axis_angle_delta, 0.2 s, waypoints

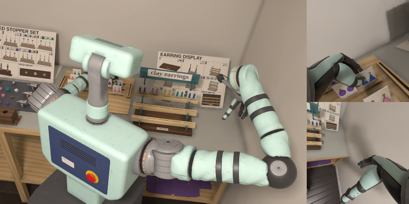R 358 -351 422, -23 13 -96, 84 -48 -26, 81, tips 13 -10 103, 18 89 104, 3 90 105. L 665 365 71, 28 -33 -90, -88 -47 -10, 14, tips 12 -26 104, 18 -52 105, 3 -52 105. Base. Camera -461 -389 1089, 69 30 -65, 49 -87 11

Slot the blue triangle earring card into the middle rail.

right position: 0.0 0.0 0.0; rotation: -0.33 -0.01 0.94 0.6
left position: 0.1 0.0 0.0; rotation: 0.79 -0.17 0.59 0.4; gripper: 0.1; thumb: 0.0 -0.7 0.0; index: 0.0 0.7 0.0; middle: 0.0 0.7 0.0
base: 0.0 -0.1 0.1
